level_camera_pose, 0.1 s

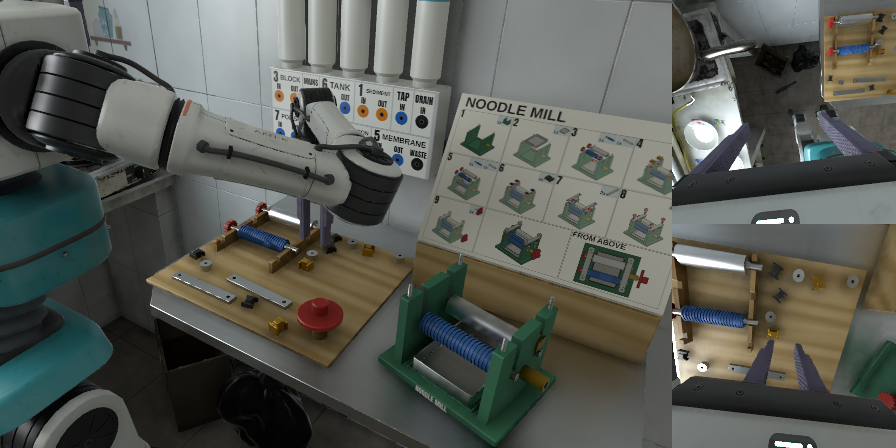R -31 475 833, 0 100 -1, 85 -1 -53, 37. L -524 172 959, 0 100 0, 87 0 -49, 128. Base. Camera 578, 1 47 88, 100 -2 0
R492619458500600499585499447037 L369543490500600500587500451128 B500500500

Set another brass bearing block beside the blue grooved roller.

R488627462500600499586500449037
